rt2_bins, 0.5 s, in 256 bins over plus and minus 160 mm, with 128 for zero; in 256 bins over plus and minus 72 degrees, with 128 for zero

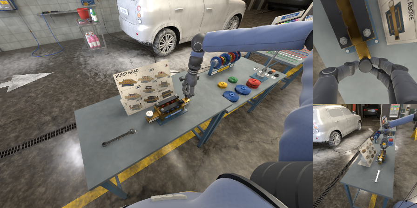R 717 -420 105, 0 0 -100, 99 -10 0, 27, tips 0 -26 176, 15 24 178, -15 24 178. Base. Head -15 46. Camera 134 -29 696, 67 -17 -72, -26 -97 0

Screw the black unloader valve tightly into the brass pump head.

0 129 128 128 128 128 101 236 128 124 130 128 132 130 128 131 129 128 128 128 128 128
